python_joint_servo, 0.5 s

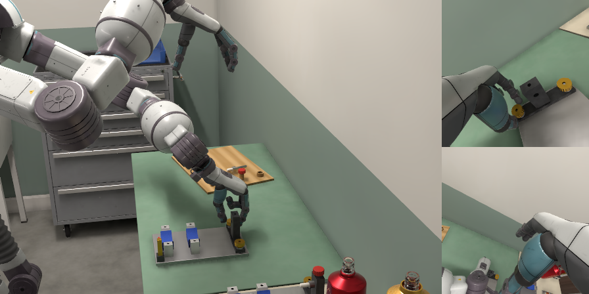R joints 88 37 -50 110 54 -105 54, 700 -123 523, 0 0 -100, 100 0 0, 119, tips 21 -14 152, 30 130 154, 6 130 155. L joints 72 12 -84 76 25 -74 81, 771 -107 48, 0 1 -100, -99 -15 0, 10, tips 8 -37 153, 36 -79 155, 9 -55 88. Torso joints 545. Camera 699 -1644 892, 3 93 -37, 100 -3 -2
right.servo_j([1.543, 0.644, -0.880, 1.913, 0.946, -1.825, 0.943])
right.gripper.move(0.119)
right.move_thumb(0.021, -0.014, 0.152)
right.move_index(0.030, 0.130, 0.154)
right.move_middle(0.006, 0.130, 0.155)
left.servo_j([1.262, 0.206, -1.469, 1.326, 0.430, -1.298, 1.412])
left.gripper.move(0.010)
left.move_thumb(0.008, -0.037, 0.153)
left.move_index(0.036, -0.079, 0.155)
left.move_middle(0.009, -0.055, 0.088)
torso.move(0.545)

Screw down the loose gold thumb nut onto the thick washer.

left.gripper.move(0.000)
left.move_thumb(0.022, -0.047, 0.151)
left.move_index(0.025, -0.068, 0.153)
left.move_middle(0.009, -0.055, 0.087)
